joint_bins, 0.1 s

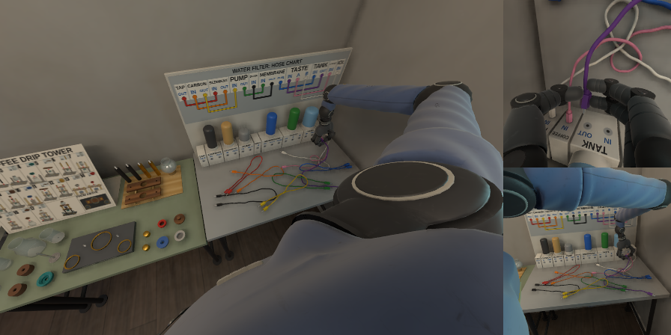R joints 49 79 -71 75 -70 -17 11, 548 -920 94, -7 -26 -96, 26 93 -27, 6, tips 0 -17 158, 15 8 160, -15 15 160. Torso joints 876. Base. Head -34 52. Camera 116 -55 905, 51 -35 -79, -57 -82 0

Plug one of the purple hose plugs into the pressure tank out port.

128 121 128 117 133 126 119 0 128 128 128 128 128 128 128 128 128 128 128 128 128 128 128
